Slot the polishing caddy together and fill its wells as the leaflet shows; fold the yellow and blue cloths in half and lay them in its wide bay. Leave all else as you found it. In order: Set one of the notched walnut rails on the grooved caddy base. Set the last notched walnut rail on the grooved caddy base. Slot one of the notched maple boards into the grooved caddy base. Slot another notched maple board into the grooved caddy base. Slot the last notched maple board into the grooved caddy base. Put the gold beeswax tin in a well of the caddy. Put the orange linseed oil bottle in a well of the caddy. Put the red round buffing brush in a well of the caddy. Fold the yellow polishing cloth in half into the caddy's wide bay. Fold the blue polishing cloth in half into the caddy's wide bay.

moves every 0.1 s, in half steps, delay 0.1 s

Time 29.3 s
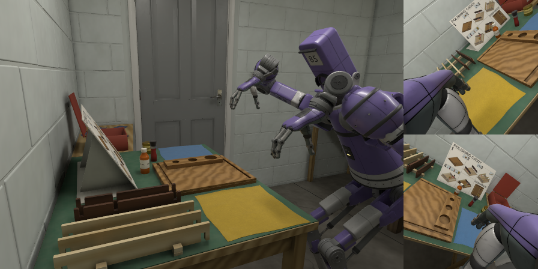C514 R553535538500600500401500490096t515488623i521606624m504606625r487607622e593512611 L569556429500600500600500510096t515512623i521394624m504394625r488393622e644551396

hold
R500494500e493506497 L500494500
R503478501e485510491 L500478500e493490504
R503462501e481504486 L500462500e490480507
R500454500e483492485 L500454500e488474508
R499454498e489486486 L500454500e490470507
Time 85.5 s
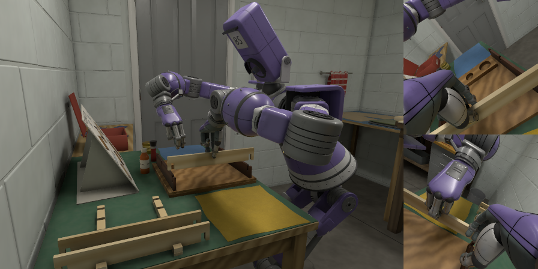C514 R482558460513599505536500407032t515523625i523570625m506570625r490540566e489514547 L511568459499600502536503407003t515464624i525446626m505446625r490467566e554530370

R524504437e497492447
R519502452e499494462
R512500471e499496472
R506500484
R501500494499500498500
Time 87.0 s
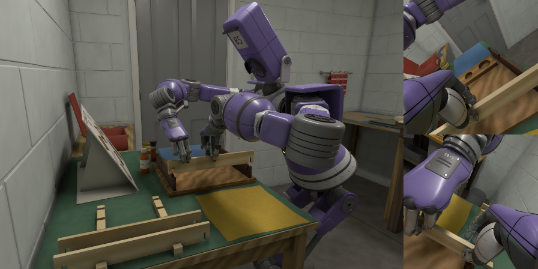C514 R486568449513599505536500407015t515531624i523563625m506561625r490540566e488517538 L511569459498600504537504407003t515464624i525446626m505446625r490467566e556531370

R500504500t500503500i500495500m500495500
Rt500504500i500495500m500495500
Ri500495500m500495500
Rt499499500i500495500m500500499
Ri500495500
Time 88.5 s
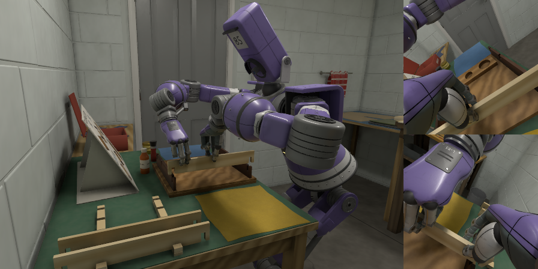C514 R486570448512599504537499407003t515536624i525554625m505554625r490541559e488518538 L511570459498600503538503407003t515464624i525446626m505446625r490467566e555531370

R500514500500498500500m500483490r500501498 L500514500
R502518499 L500518500
R500518500 L500518500
R500520500r500501499 L500518500
R501518502 L502518499
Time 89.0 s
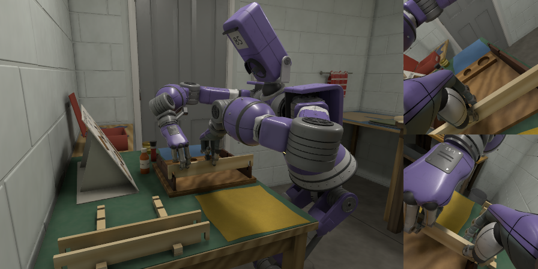C514 R486574448512599504538499407003t516536624i526554625m506554625r490543557e488521538 L511574459498600503539503408003t515464624i525446626m505446625r490467566e555533370

R501516502 L502518499
R500512500498500501500 L499514498499500503500
R496510498 L495510496
R492508495 L493508493
R493506497 L492506495
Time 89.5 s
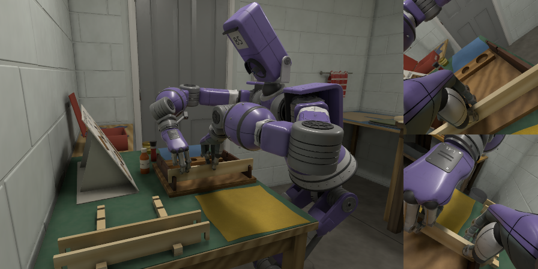C514 R486577448512599503538498407003t516536624i526554625m506554625r490543556e487523538 L511577459497600502538503408003t515464624i525446626m505445625r490467566e556534370

R497504502 L496506500
R507506507e501492509 L506506506
R514506507 L513506506
R514506503i494484492 L511506502
R506506498 L505504497
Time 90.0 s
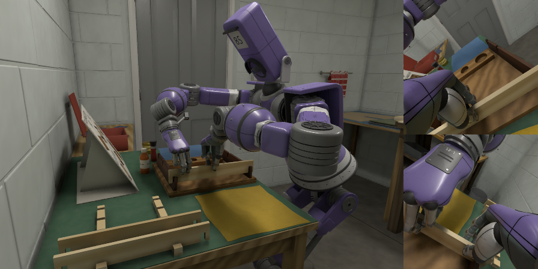C514 R487577448511599503538498407003t515536624i524554625m505554625r490543556e487522539 L512579459497600502539503408003t515464624i525446626m505446625r490467566e556535370

R495506496 L496500493
R487506494i500485494 L487500492
R486506497 L485502495
R488508500 L487504499
R497510502 L497506502
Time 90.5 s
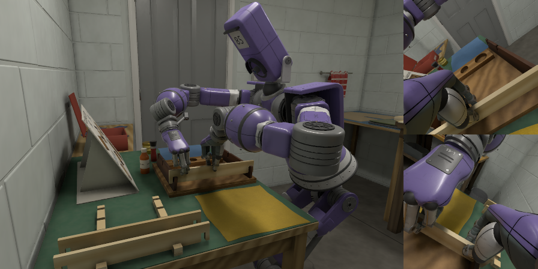C514 R486577448512599503538498408003t516536624i520554625m506554625r490543556e488523538 L512578459497600503538503408003t516464624i525446626m505446625r490467566e556535370

R503510505 L502506503
R504510502t503533483m499482489 L503506501
R502512499 L502504496
R495512496 L494504494
R491512497 L490504495
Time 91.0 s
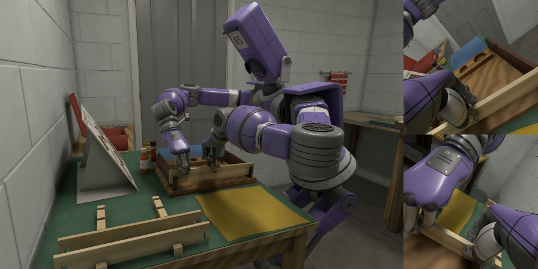C514 R487578448512599503538498408002t516536624i520554625m506553625r490543556e487523539 L512580459497600502538503408003t516464624i525446626m505446625r490467566e557535370

R492514498t502533484m498483490
L492506498e497492499
R494514499 Le495494503
R494514499
Rt500533484i500486494
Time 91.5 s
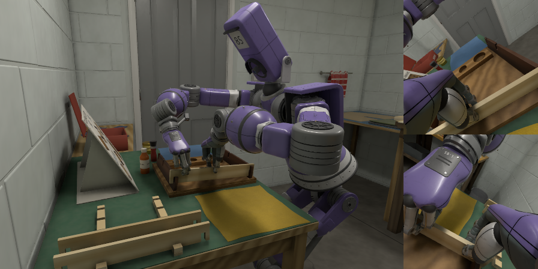C514 R487578448512599503538498408002t517536624i520554625m507553624r490543556e487523538 L512580459497600502538503408003t516464624i525446626m505446625r490467566e556535370

hold
R494514499 L492502495
R499516498503500498500 L497502495501500497500
R503518501504500495500 L501502497501500494500
R502520503 L500502500
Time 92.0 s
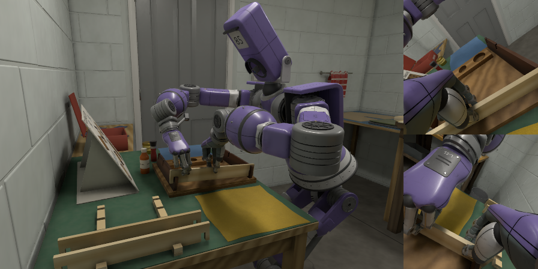C514 R487578448512599504538499407002t517536624i523554625m508553624r490543556e487523538 L513580459498600503538503408003t516464624i525446626m505446625r490467566e556535370

R502518506 L498502504
R500518504t503534483i497485493m497485492 L498502501
R500518500 L498502497
R492520495 L490504492
R484520494502500499500 L481504489
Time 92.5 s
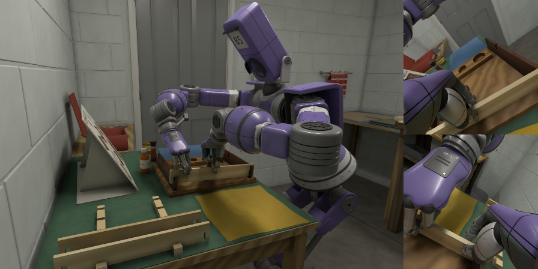C514 R487579448513599504538499407002t518536624i525553625m509553624r490543556e487524537 L512580459499600503538503408003t516464624i525446626m505446625r490467566e556535370

R483518496 L478504492
R484518501 L481504496
R486518500 L482504495
R490518499 L487504494
R502518499 L497506495
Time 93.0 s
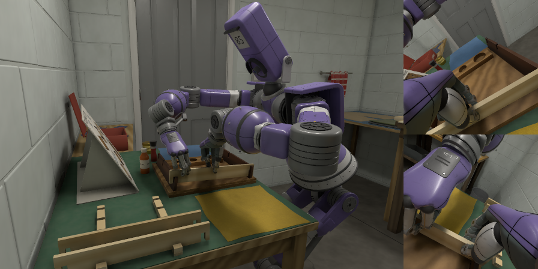C514 R486579448514599504538499408002t520536624i525554625m509553625r490543556e487525537 L512580459500600503538503407003t517464624i525447626m505446625r490467566e555535370

R511518502e500496507 L506506498
R509518506 L504506502
R504518507 L499506503
R499520503 L494506499
R496520500 L491506497
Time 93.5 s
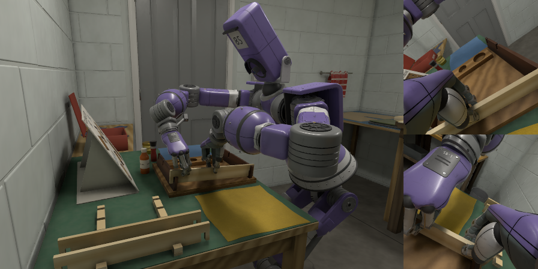C514 R486579448513599504537499407002t518536624i525554625m509553624r490543556e487523538 L512580459499600503538503408003t516464624i524447626m505446625r490467566e556535370

L492506495
R497520499 L492506495
hold
hold
R493520500503500493500 L490500495502500492500
R489520498504500488500 L486494493503500486500
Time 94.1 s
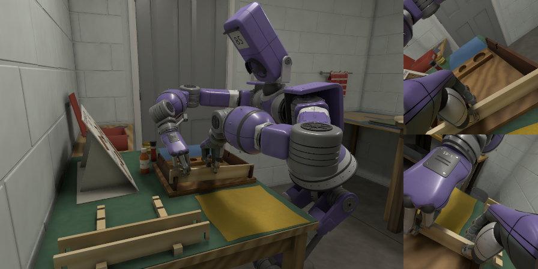C514 R486579448515599504538498407002t519536624i525554625m509553624r490543556e487524537 L512580459502600503538502408003t517464624i525446626m505446625r490467566e555535370

R490516499503500491500 L484488494
R493510500502502496500 L488484496
R496504500 L491486497
R498502501 L492486495
R498502501 L495490496
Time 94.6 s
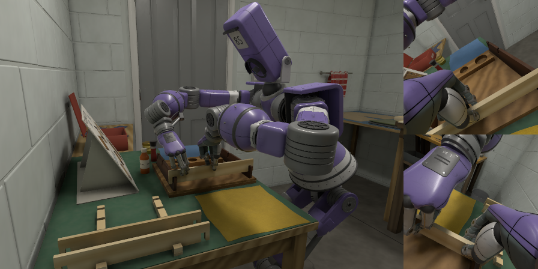C514 R485578448520598506537498407002t518536624i525554625m509554625r490543556e487525535 L511577459506600504538502408003t517464624i525446626m505446625r490467566e554534371

hold
hold
R504500502499500503500 L500494500499500503500
R507494503498500504500 L503492501498500504500
R507494503
R504494502 L500492500
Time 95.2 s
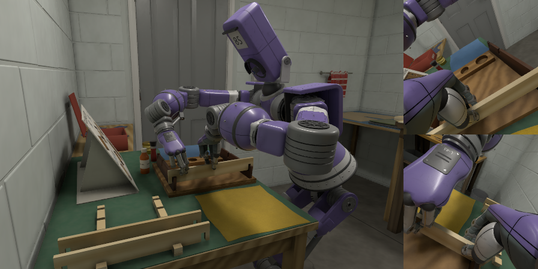C514 R485577448518598505537498407002t518536624i525554625m509554625r490543556e487524537 L511576459504600504538502407003t517464624i525446626m505446625r490467566e554534371

L499492498
R503496501 L499492498
L499492498
hold
hold
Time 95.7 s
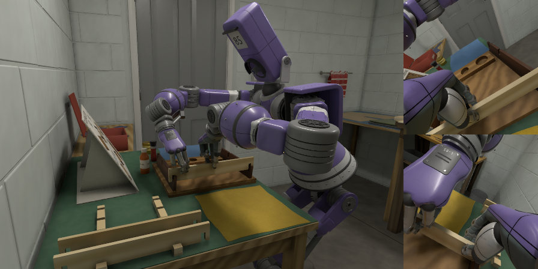C514 R485576448518598505537498407002t518536624i525554625m509554625r490543556e487524537 L511576459504600503538502407003t517464624i525446626m505446625r490467566e554533371

hold
R504500502498498501500 L499496498498500504500
R504500502497500502500 L500498500
R504500502498500504500t503534483m496483491 L500500500498500504500
R504504502 L499504498
R499506498 L495508496
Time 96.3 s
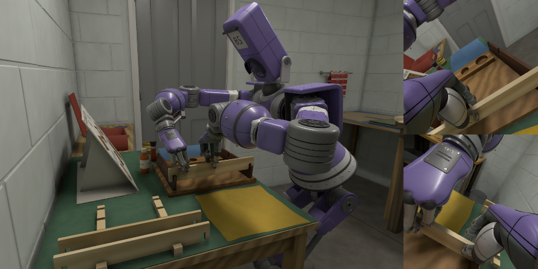C514 R485576448516599503537497407002t518536624i525554625m508554625r490543556e487524538 L511576459502600502538501407003t517464624i525446626m505446625r490467566e554533371

R495508496e500496493 L491508494
R494506499e501496497 L492508495498500501500
R499504503 L496506500
R507504507 L506504506
R515504509 L513504506
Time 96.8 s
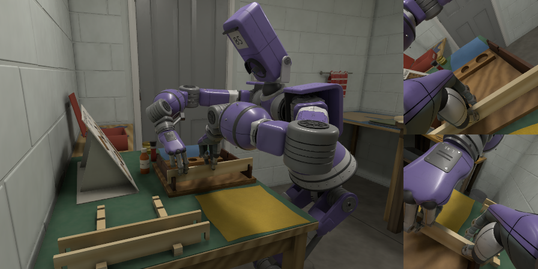C514 R485578448516599503537497407002t518536624i525554625m505553625r490543556e487524538 L510577459502600502538501407003t517464624i525446626m505446625r490467566e554534371

R515504505m500483489 L511504502
R506502498 L505504497
R497504495500500500500 L493502493e503492498
R490504495 L486502493
R489502498 L485500495
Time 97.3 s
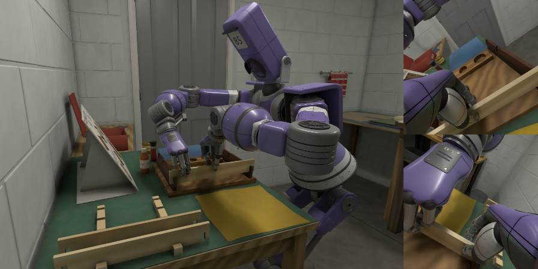C514 R486579448516599503537497407002t518536624i525554625m506553625r490543556e487525537 L511578459502600502538501407003t517464624i525446626m505445625r490467566e555533371

R494502502 L491500501
R506502506 L500502504
R514502507 L508502505
R514502503 L510502501
R507502500 L505502497
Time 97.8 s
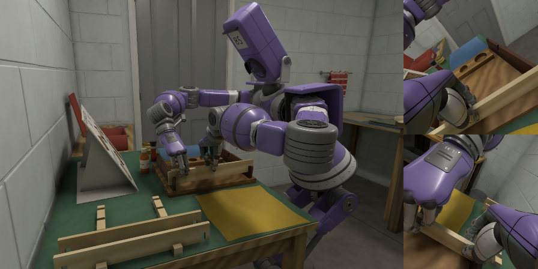C514 R486579448516599503537497407002t518536624i525554625m506553625r490543556e487525538 L512579459502600502538501407003t516464624i525446626m505446625r490467566e554534371

R500504496 L496502493
R495506496t503534483i495484492m498483490 L490504495
R496504500 L492504498
R501504502 L497504499
hold
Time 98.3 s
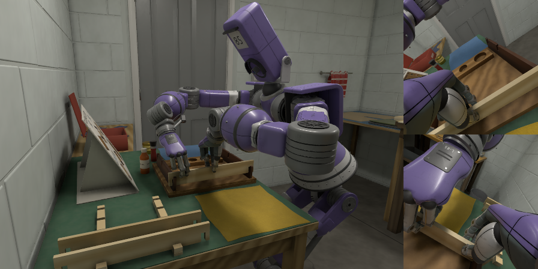C514 R485580448516599503537497407002t518536624i527553625m508553625r490543556e487526538 L511579459502600502538501407003t517464624i525446626m505446625r490467566e554534371

Rt502534483i493484492m497484491
hold
hold
Ri498484493m497483490
R502502499499500503500 L499506498499498503500
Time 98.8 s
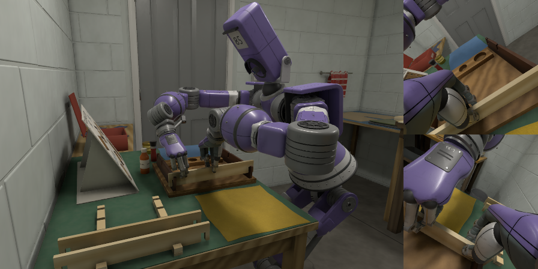C514 R486580448516599503537497407002t517536624i520554625m507554625r490543556e487526538 L511580459502600502538501407003t517464624i525446626m505446625r490467566e555534371

R502504499500500504500 L499510498499498506500
R502506499500500504500i501485493 L499514498
R500508500 L499516498
R500510500 L499514498
R502510499 L499512498499500503500
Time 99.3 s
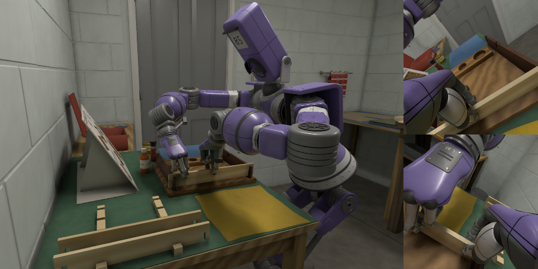C514 R485582448513599503537498407002t517536624i521554625m508553625r490543556e487526538 L511582459499600502538502408003t516464624i525446626m505445625r490467566e555535370

R503510501498500501500 L499512498
R503508501 L499514498
R503512501e500498500 L499516498
R503516501 L499518498
R500500500 L499500498
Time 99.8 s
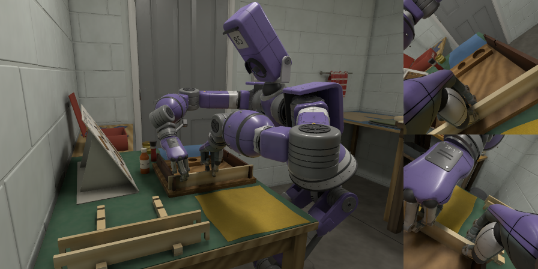C514 R485583448513599502537497407002t518536624i522554625m508553625r490543556e487527538 L511583459498600502538502408003t516464624i524447625m505446625r490467566e556536370

R500500500
Rt502533484
hold
hold
hold
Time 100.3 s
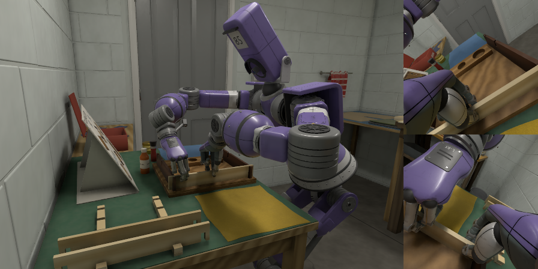C514 R486583448513599502537497407003t517536624i523554625m507554625r490543556e487526538 L511583459498600501538502408003t516464624i524446626m506446625r490467566e556536370

R503502501t501524490i499490496m497488493 Lt502475490i496513494m500512494r500500501
R503504501t500507498i500497499m499496498 Lt500493498i499504499m500504499
Rt500499500i500501500m500501500 Lt500501500i500499500m500499500r500500499
R501498502t500499500i499501500m501501500 Lt500501500i500499500m499499500r500500499
R501484502501500502500t500499500i499502500m501502500 Lt500501499i500498499m499498499
R498464504t501498500i500502500m500502500 L500504500t500502500i500498500m500498500
R491450523t500495500i500506500m500508500r500499502 L500502500t499506500i500492500m500494500r500499500
R482448550t499491500i501513500m500515499r500499505 L500496500t499510500i500487500m500489500r500496501
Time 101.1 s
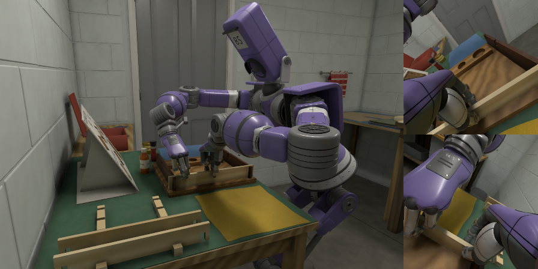C514 R486579449512599503538498407009t518533624i522557625m508557626r490543556e487523540 L511584458498600501538502408010t516467624i525443626m505442625r490467565e556536370

R472456575502502499500t498493500i501510500m499511500r500497507 L498476501t499507500i499490500m501490500r500495501
R468470587t498496500m498505500r500498506 L498458497m501494500r500495501
R467472596502502499500r500499504e513490572 L482454471r500497500
R468474597t499500500r500500503e518488572 L462462441498502501500
R467474593e519488562 L448476419
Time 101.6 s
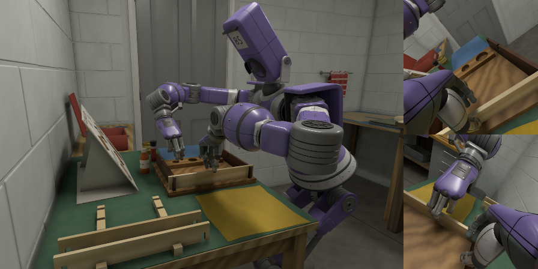C514 R479569468512599503536498407028t515525624i523568625m507569625r490540564e490521555 L509577456498600501538502408028t515475624i524432626m506432625r490461566e557533370

R465476594503500501500 L441486409498502501500
R465476594 L439494406497500502500
R467474596503502498500 L436494405498500504500
R468476590e521492544 L436492405e503502498
R472478578 L439492406497502502500e488496503
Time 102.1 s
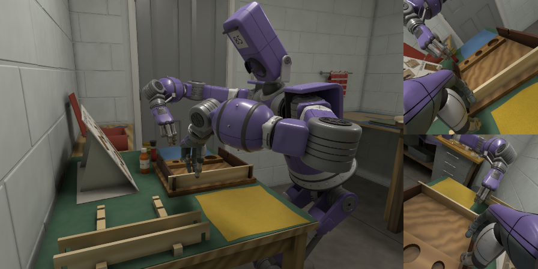C514 R470562493513599504535499406028t515525624i523568625m506568625r490540566e495519571 L494573432496600500537501407028t515475624i524432626m506432625r490460566e562532368

R478482562 L438494404497502502500
R486490540503502501500 L437494407497502502500
R491496520 L438494404497500502500
L439492406498500504500
R500500500 L437492407498500504500
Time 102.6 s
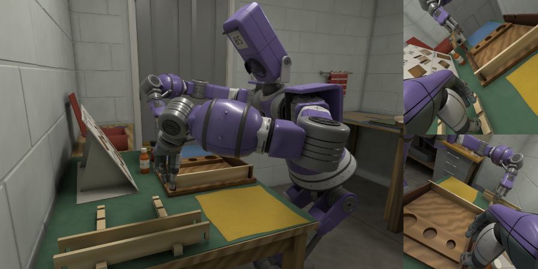C514 R465558507513599505534500406028t515525624i523568625m506568625r490540566e499518577 L476570404494600499536501407028t515475624i524432626m506432625r490460566e555532370

L437496407495500503500
L444512417
L454526432497500502500
L474536460e465504520
L490538485e490506507
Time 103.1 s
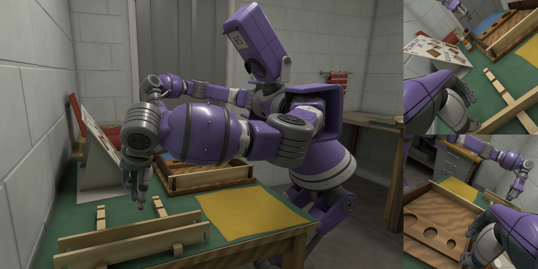C514 R465558507513599505534501406028t515525624i523568625m506568625r490540566e499518577 L463572384492600498536501407028t515475624i524432626m506432625r490460566e542532377

L498524497
hold
L500502500
hold
L500504500t500497500i500504500m500503500
L500518500t500495500i500506500m500505500
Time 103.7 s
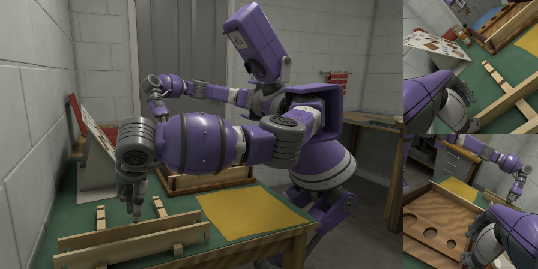C514 R465558507513599505534501406028t515525624i523568625m506568625r490540566e499518577 L461578382492600497536500407028t515475624i524432626m506432625r490460566e541533378

L501536502t500495500i500506500m500505500
L503544501t500496500i500507500m500505500
L502538499t500496500i500506500m500505500
L502524499t500496500i500507500m500505500
Lt500496500i500507499m500506500
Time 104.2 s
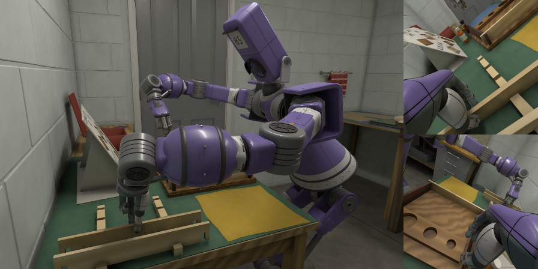C514 R465558507513599505534501406028t515525624i523568625m506568625r490540566e499518577 L462586382492600497536500407014t515469624i524441626m506439626r490460566e541537378

Lt500496500i500507499m500506500
Lt499500500i500502500m500506500
Lt500499500i499502500
Lt501485495i498507497m499505497r500499499
Lt503472489i497513494m499510493r500500497
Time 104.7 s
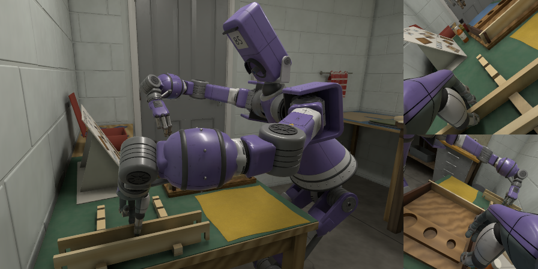C514 R465558507513599505534501406028t515525624i523568625m506568625r490540566e499518577 L462587382492600497536500407007t515468625i524446626m506446626r490460566e541538378

Lt504464482i496517491m499514490
Lt504466484r500500497
Li496518492m500515492r500500497
Li498519491r500500497
Lr500500497
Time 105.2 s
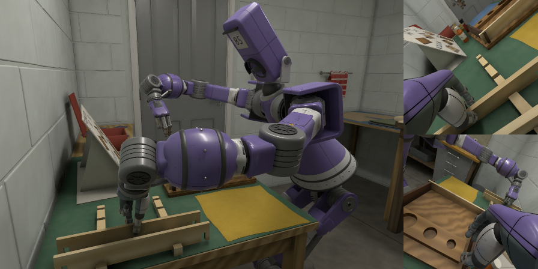C514 R465558507513599505534501406028t515525624i523568625m506568625r490540566e499518577 L462587382492600497536500407003t514464624i521446626m504446625r490460561e541538378

Lm500516491r500503502
hold
Lr500503503
Lr500503503
hold
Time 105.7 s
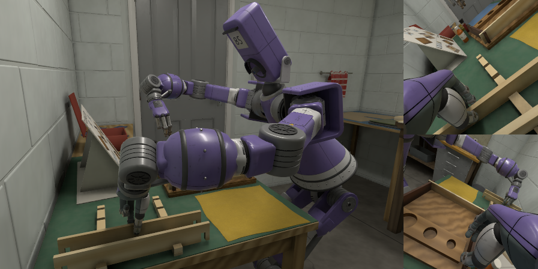C514 R465558507513599505534501406028t515525624i523568625m506568625r490540566e499518577 L462587382492600497536500407003t515464624i524447626m504446625r490465564e541538378

Lr500503503
hold
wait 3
Rt500498500i500502500m500502500 L500480500
L499458503
L506440520
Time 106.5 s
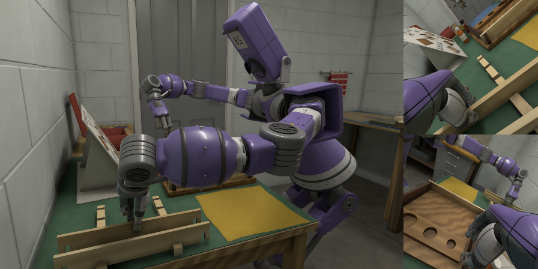C514 R465559507513599505534501406030t515524624i523569625m506569625r490540566e499518577 L462584382492600497536500407003t515464624i524447626m504446625r490467567e541537378

L514434541
L523452569500502500500e530482480
L529472593e535488480
L534486604e534496483
L535486609e521494489
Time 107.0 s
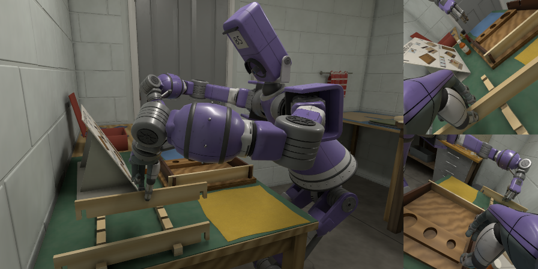C514 R465559507513599505534501406032t515523625i523570625m506570625r490540566e499518577 L468572402492600496535499406003t515464624i524447626m504446625r490467567e549532373

L534486604
L533486603
L532488605
L532488608
L535488609e480490510
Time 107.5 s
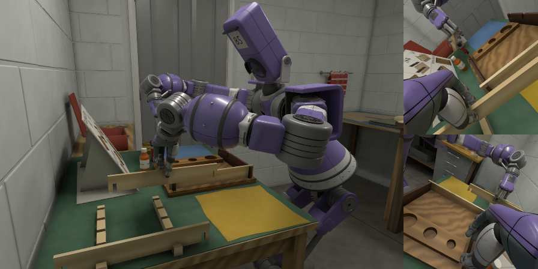C514 R465558507513599505534501406032t515523625i523570625m506570625r490540566e499518577 L477568430492600496535499406003t515464624i524447626m504446625r490467567e550531373

L535488606e474486512
L531488604e468490516
L533490607e457490525
L532486605
L535492606
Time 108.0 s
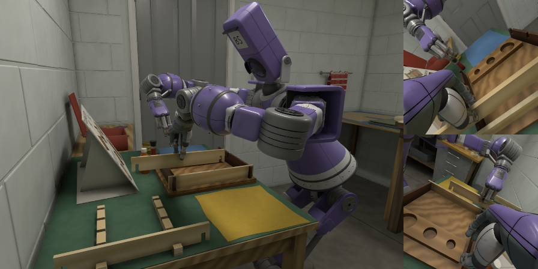C514 R465558507513599505534501406032t515523625i523570625m506570625r490540566e499518577 L486565458492600497535500406003t515464624i524447626m504446625r490467567e540528378

L532492605503500501500
L532490608e440484551
L532490605e440478558
R501498497 L532494601e441480564
R503498486 L529506593503500501500
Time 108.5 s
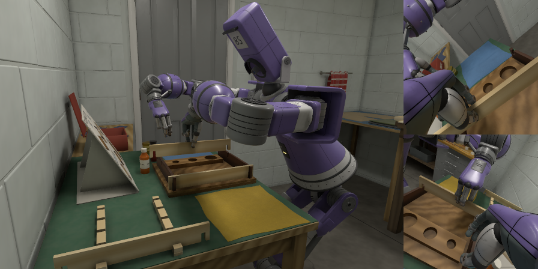C514 R465558507513599505534501406032t515523625i523570625m506570625r490540566e499518577 L494563486491600497535501406003t515464624i524447626m504446625r490467567e524523393

R509500473 L525520579
R516500454500498500500 L515532545
R520500439 L506536517
R523502433e484494468 L501524502
R522502438497500499500e488490470
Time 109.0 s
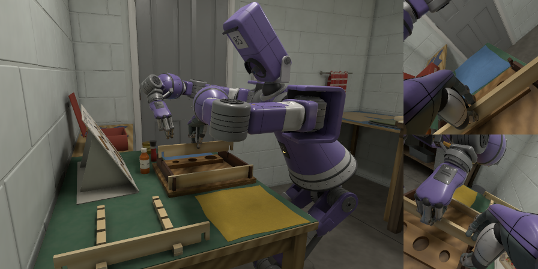C514 R469558494513599506535501406032t515523625i523570625m506570625r490540566e495517571 L498570497492600498535501406003t515464624i524447626m504446625r490467567e518527401

R517504453
R514504470
R505500485
hold
hold
